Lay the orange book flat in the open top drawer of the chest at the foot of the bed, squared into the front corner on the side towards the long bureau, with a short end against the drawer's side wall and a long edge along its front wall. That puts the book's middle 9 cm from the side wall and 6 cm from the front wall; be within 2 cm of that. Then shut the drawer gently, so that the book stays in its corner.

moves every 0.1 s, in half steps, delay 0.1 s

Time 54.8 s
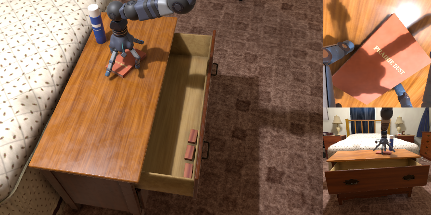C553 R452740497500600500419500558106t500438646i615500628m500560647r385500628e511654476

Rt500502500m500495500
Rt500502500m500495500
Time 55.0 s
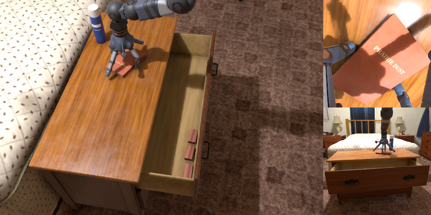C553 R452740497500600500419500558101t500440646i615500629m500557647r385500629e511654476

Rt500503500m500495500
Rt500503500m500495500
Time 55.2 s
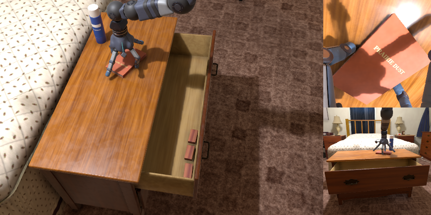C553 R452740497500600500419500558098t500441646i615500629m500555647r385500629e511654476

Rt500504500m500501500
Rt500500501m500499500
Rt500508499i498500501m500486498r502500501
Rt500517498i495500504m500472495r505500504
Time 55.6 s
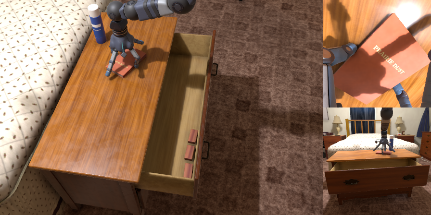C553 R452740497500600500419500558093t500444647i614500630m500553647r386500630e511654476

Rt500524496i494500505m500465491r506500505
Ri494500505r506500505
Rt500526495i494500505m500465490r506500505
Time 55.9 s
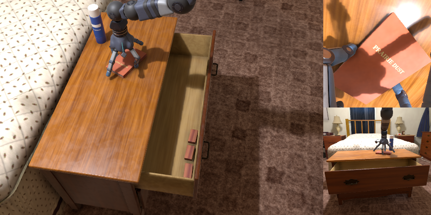C553 R452740497500600500419500558091t500444647i611500632m500551647r389500632e511654476

Ri494500505r506500505
Ri493500505r507500505
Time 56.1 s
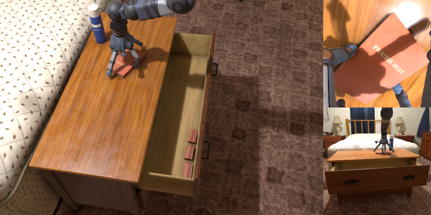C553 R452740497500600500419500558090t500445647i607500635m500551646r393500635e511654476

hold
R500496500
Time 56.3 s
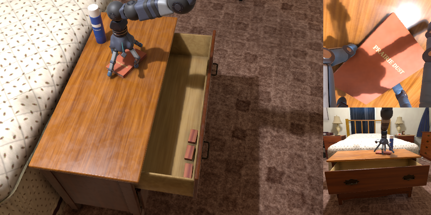C553 R452740497500600500419500558090t500445646i604500638m500551646r396500638e511654476

R500482500i497500502r503500502
R502464501i496500502r504500502
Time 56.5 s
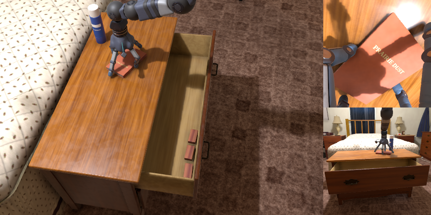C553 R452740497500600500419500558090t500445646i601500640m500551646r399500640e511654475

R509454504
R522452507500498500500
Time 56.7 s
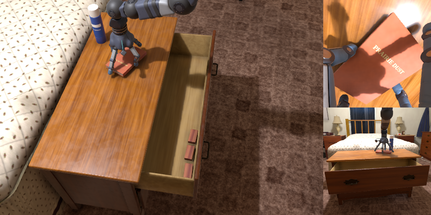C553 R452736497500600500419500558090t500445646i599500641m500551646r401500641e512655475

R545464514500492500500i497500502r503500502
R569482522500486500500i496500502r504500502
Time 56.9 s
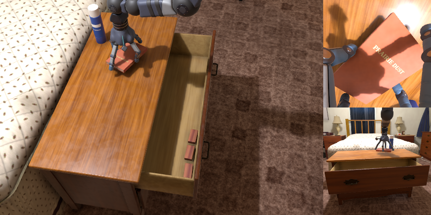C553 R454731498500600500418500558090t500445646i597500642m500551646r404500642e516656474

R591496529498484499500
R600498534498482499500i499500500r501500500
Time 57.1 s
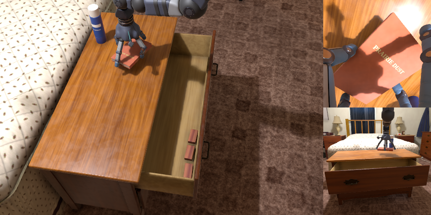C553 R461729500499600500416499554090t500445646i595500643m500551646r405500643e522659473

R604500535500480500500i499500500r501500500
R606502536501480498500i498500501r502500501
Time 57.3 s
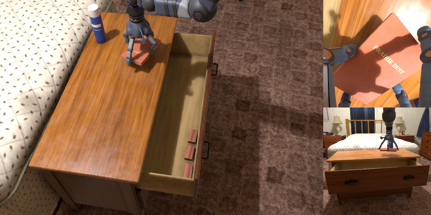C553 R472728503500600500412500548090t500445646i593500644m500551646r407500644e530661471

R606502536501482498500
R606500536500482500500
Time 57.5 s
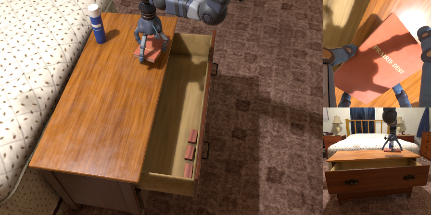C553 R483729507500600500409500541090t500445646i592500644m500551646r408500644e538662469

R607500534500482500500
R604500535501482498500
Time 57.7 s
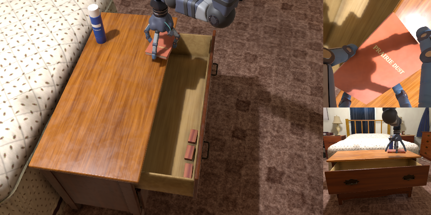C553 R494729511499600500406500535090t500445646i591500645m500551646r409500645e544663466

R599500535501482498500
R591500532501484498500
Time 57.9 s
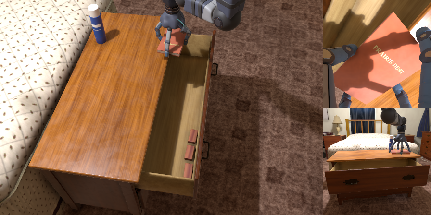C553 R506729514499600500404500529090t500445647i591500645m500551646r409500645e547663462

R570500523501486498500
R548500516501490498500
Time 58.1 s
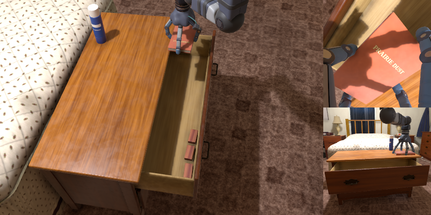C553 R516729518499600500403499523090t500445647i591500645m500551646r409500645e549663460

R524500511
hold
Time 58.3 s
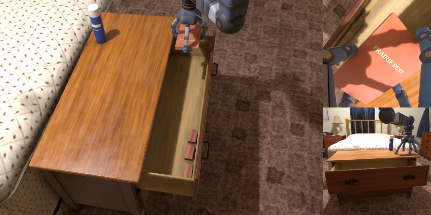C553 R521729519500600500402500518090t500445647i591500645m500551646r409500645e549663458

hold
R500498500
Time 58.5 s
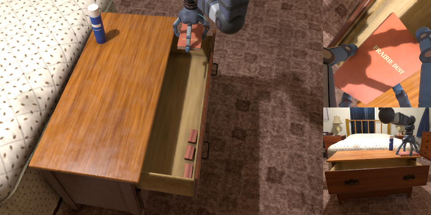C553 R522729520500600500402500518090t500445647i591500645m500551646r409500645e549663458

R500500500
R500508500e500510500
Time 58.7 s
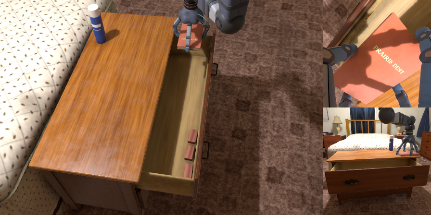C553 R522729520500600500402500518090t500445647i591500645m500551646r409500645e549663458

R500524500e500526500
R500540500e500540500
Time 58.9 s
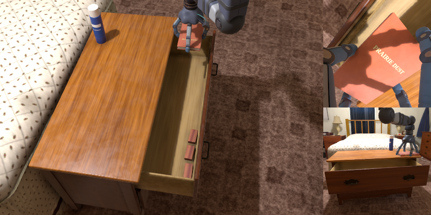C553 R522730520500600500402500518090t500445647i591500645m500551646r409500645e549663458

R500550500e500544500
R500552500e499544502
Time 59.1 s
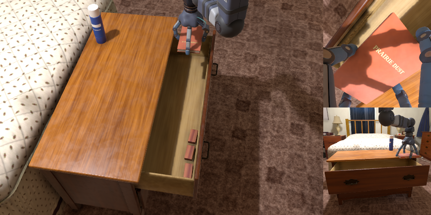C553 R522734520500600500402500518090t500445647i591500645m500551646r409500645e549668458

R500546500e500542500
R500538500e500542500
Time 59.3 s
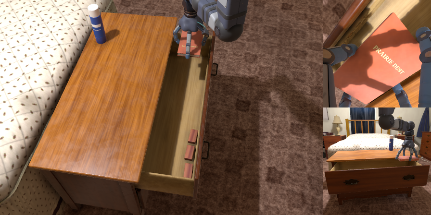C553 R522740520500600500402500518090t500445647i591500645m500551646r409500645e549672459

R500528500e500542500
Re500526500
